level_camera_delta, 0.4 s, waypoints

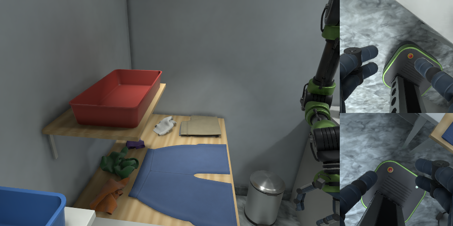R 429 577 499, -38 91 -14, -50 -8 86, 45, tips 0 -32 145, 12 30 146, -12 30 146. L 279 600 258, -9 100 -3, -35 -1 94, 44, tips 0 31 145, 12 -30 147, -12 -30 147. Base. Camera 806, 0 43 90, 100 0 0

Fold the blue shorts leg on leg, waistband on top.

R500500508499500500499t500501500i500500500m500500500 L500498508499500500501t500500501i500500500m500500500 B523407500
